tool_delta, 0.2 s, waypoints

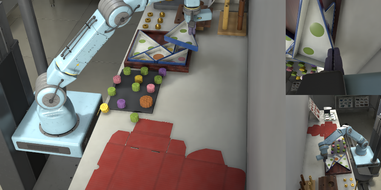R 153 843 1408, 0 100 -1, 99 0 12, 2. Camera 942, -4 64 77, 100 6 0

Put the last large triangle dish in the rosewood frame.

R532481498501500467498
